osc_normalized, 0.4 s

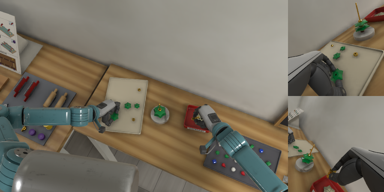R 490 -93 1021, 11 41 -91, 75 56 34, 0, tips 15 38 124, 16 55 125, 6 45 62. L 395 232 901, 1 -20 -98, -100 2 -2, 16, tips 17 -24 106, 17 -67 107, 6 -43 71. Base. Camera 68 -161 2038, 37 25 -89, 45 -89 -7

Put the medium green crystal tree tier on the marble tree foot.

[0.000, 0.000, 0.000, 0.000, 0.000, 0.000, 0.99, 0.000, 0.000, 0.000, 0.000, 0.000, 0.000, 0.000, 0.000, 0.000, 0.051, -0.075, 0.268, 0.000, 0.000, 0.000, 0.99, 0.001, -0.017, -0.002, 0.006, 0.009, 0.002, 0.000, 0.000, -0.025, 0.000, 0.000, 0.000]
